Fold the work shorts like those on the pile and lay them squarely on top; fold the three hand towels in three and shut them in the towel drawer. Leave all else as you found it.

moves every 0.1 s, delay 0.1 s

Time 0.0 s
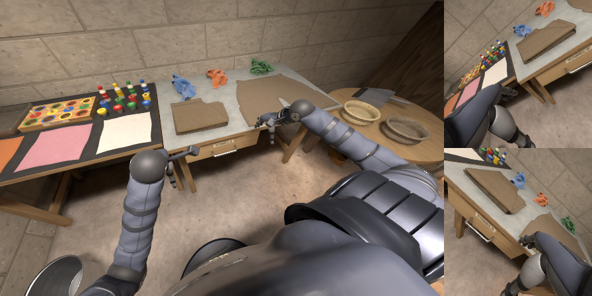C552 R549624370500600500455500589096t515488623i521606624m504606625r487607622l472604602e616588291 L453618317500600500545500411096t515512623i521394624m504394625r487393622l472396602e439627245 E473551

hold
E490499
E465495
E432490
E402486
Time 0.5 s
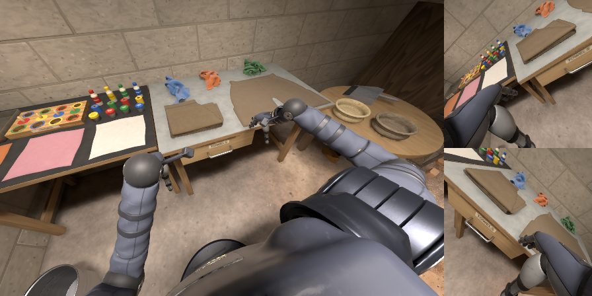C551 R533625374500600500445500583096t515488623i521606624m504606625r487607622l472604602e608588304 L444618310500600500555500416096t515512623i521394624m504394625r487393622l472396602e437627238 E467550

E386484
E387484
E408487
E442492
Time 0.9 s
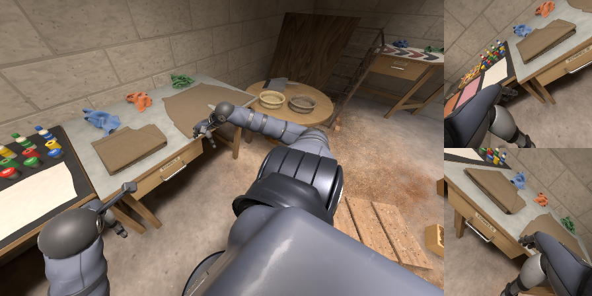C547 R465626373500600500413500550096t515488623i521606624m504606625r487607622l472604602e564589344 L414619276500600500587500450096t515512623i521394624m504394625r487393622l472396602e441628208 E440547

hold
hold
hold
hold
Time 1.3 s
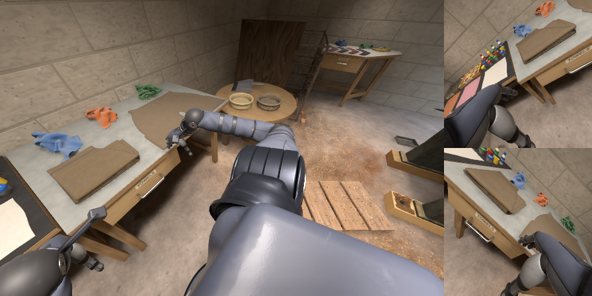C546 R451626368500600500409500541096t515488623i521606624m504606625r487607622l472604602e552590350 L410619267500600500591500459096t515512623i521394624m504394625r487393622l472396602e443629202 E434546

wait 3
L499501499500501500500
L496502498498503500500
L492505497497506501500e488498490
L487507495495509501500e482496484
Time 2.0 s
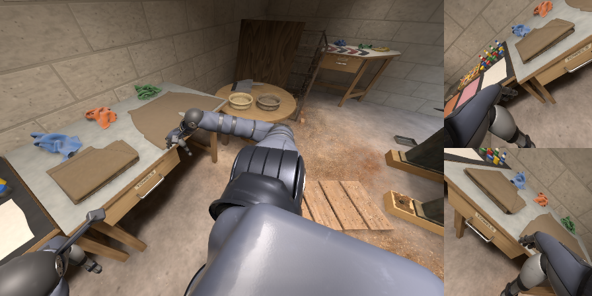C546 R451626368500600500409500541096t515488623i521606624m504606625r487607622l472604602e552590350 L409620266500600498590499456096t515512623i521394624m504394625r487393622l472396602e443629201 E434546

L483509491494512501500e478494479
L479509488493514500500e474492474
L475510484493516500500e470489469
L471508479493517499500e468485465
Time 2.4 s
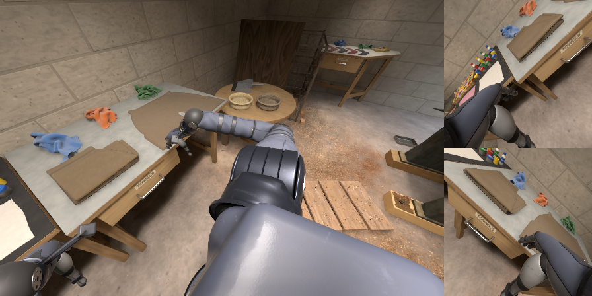C546 R451626368500600500409500541096t515488623i521606624m504606625r487607622l472604602e552590350 L399625261497599488578495438096t515512623i521394624m504394625r487393622l472396602e430625190 E434546

L469505474493517498500e467480461
L467501470494516497500e468475459
L466496466495516497500e470471456
L467490463497515496500e473467455
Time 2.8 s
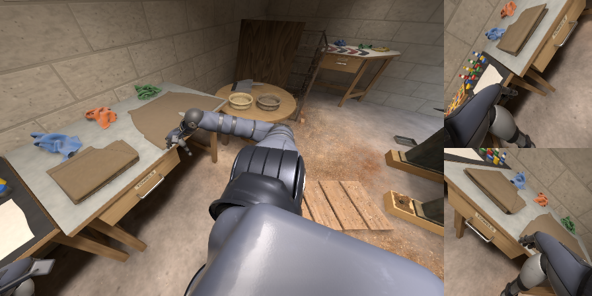C546 R451626368500600500409500541096t515488623i521606624m504606625r487607622l472604602e552590350 L385625248496598479560485422096t515512623i521394624m504394625r487393622l472396602e416615172 E434546

L468483461499513495500e477464454
L470477460501511495500e481461455
L473471460503509496500e487461456
L476466461506508496500e492461458
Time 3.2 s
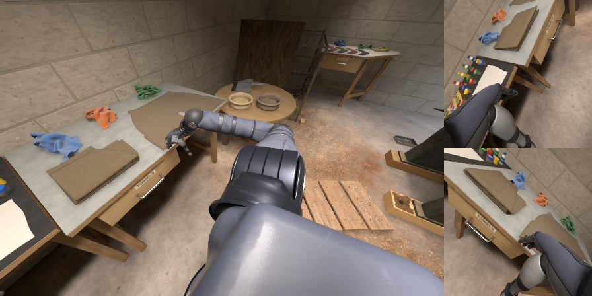C546 R451626368500600500409500541096t515488623i521606624m504606625r487607622l472604602e552590350 L373616231499598479545482412096t515512623i521394624m504394625r487393622l472396602e408598153 E434546

L480463464507506497500e497463461
L484462467508505498500e501466465
L488463471508504499500e504469469
L491466475508502499500e505473474
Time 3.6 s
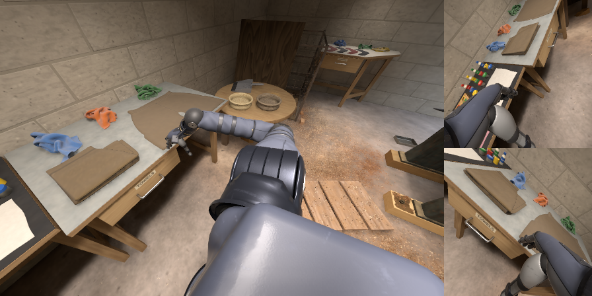C546 R451626368500600500409500541096t515488623i521606624m504606625r487607622l472604602e552590350 L366602219500599489538490408096t515512623i521394624m504394625r487393622l472396602e408587141 E434546

L493470479507501500500e506478479
L495476484506501500500e506484484
L497483490504501500500e504489490
L499492495
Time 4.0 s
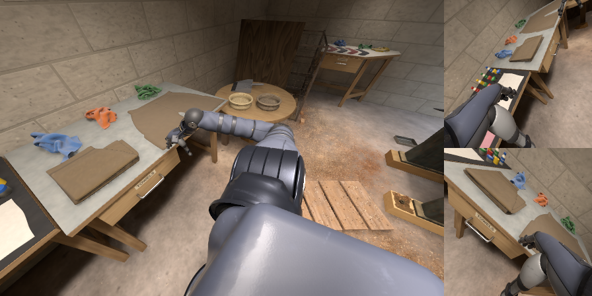C546 R451626368500600500409500541096t515488623i521606624m504606625r487607622l472604602e552590350 L363589211500600500535500406096t515512623i521394624m504394625r487393622l472396602e410576130 E434546

L500497498
L500499500500500500500
L500500500
hold
R500498498500499500500t500505501i500495501m500494500r500494500l500496502
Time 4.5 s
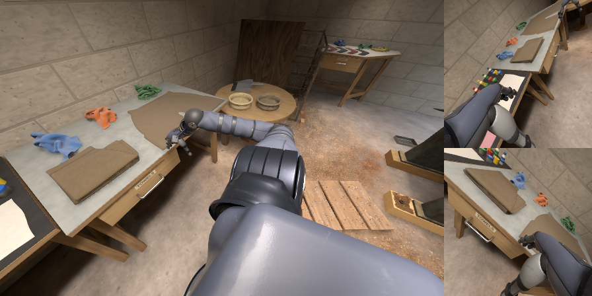C546 R451626368500600500409500541096t515488623i521606624m504606625r487607622l472604602e552590350 L363589210500600500535500406096t515512623i521394624m504394625r487393622l472396602e411576130 E434546

R501494494500496500500t500512501i500488501m500488500r500488500l500491505
R501488489500492500500t500512501i500486501m500488500r500488500l500493504
R501483483500489500500t500512500i500489500m500488500r500488500l501494503
R502478479500486500500t500512500i500489500m500488500r500488500l501490503
